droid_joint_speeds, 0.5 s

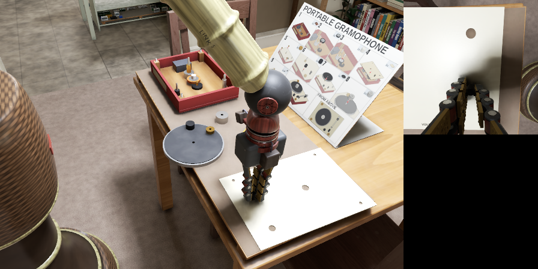R joints 33 44 28 68 2 39 56, 611 -363 55, 2 2 -100, -100 0 -2, 13. Torso joints 255. Base. Camera 294 -766 658, 32 69 -65, 91 -42 0

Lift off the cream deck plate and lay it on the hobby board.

[0.00, 0.01, -0.01, -0.01, -0.02, 0.03, 0.01, 0.80, 0.000, 0.000, 0.000, 0.000]
